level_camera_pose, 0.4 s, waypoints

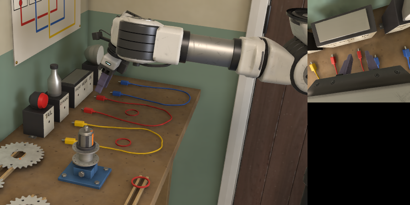R -120 538 1283, -35 93 10, 27 0 96, 38. Base. Camera 586, 3 41 91, 100 -8 0
R470635571465593510527500596038 B500500500

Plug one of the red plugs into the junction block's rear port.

R471644570465593510526499596030
